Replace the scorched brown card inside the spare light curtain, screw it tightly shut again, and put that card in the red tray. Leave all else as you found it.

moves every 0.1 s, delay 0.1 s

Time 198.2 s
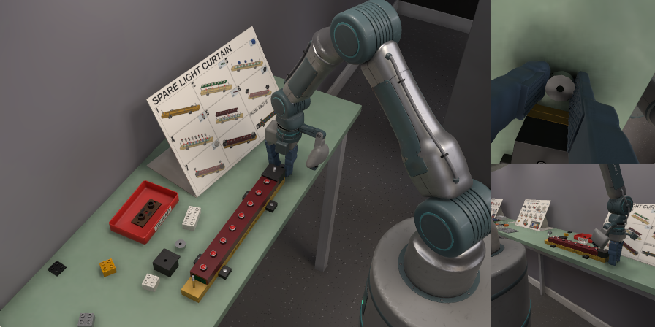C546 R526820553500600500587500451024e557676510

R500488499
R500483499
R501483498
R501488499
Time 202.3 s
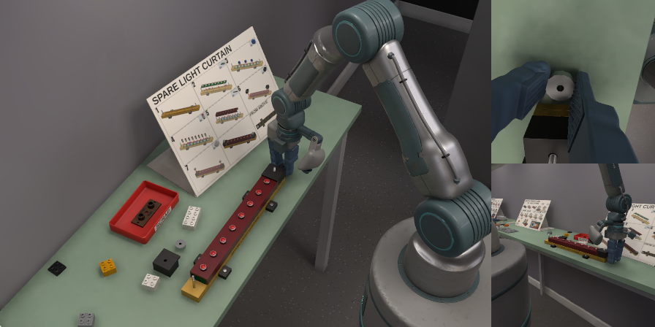C546 R527817552500600500573500431024e558672507

R500490499
hold
hold
hold
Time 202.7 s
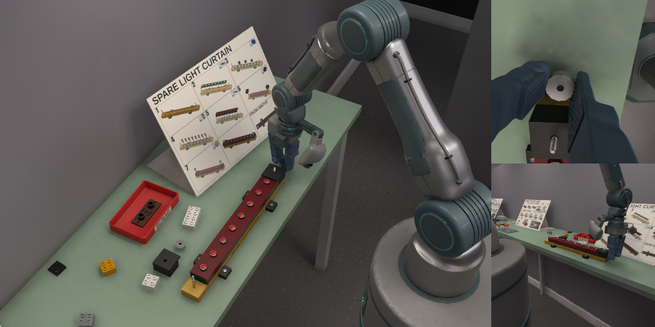C546 R526814552500600500573500431024e559671506

R499485495500498500500
R495472491500495500500
R489466482500489500500
R484472475500485500500
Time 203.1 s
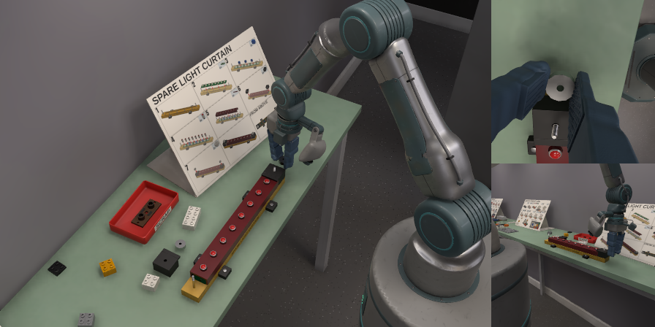C546 R525808551500600500575500434024e560668503

R485485477500486500500
R490497484500490500500
R496502492499495500500
hold
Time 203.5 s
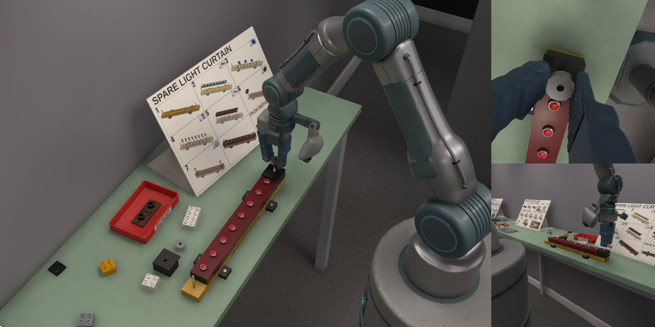C546 R520802542500600501586500449024e560663495

hold
hold
R500501499
R500504499501499500500
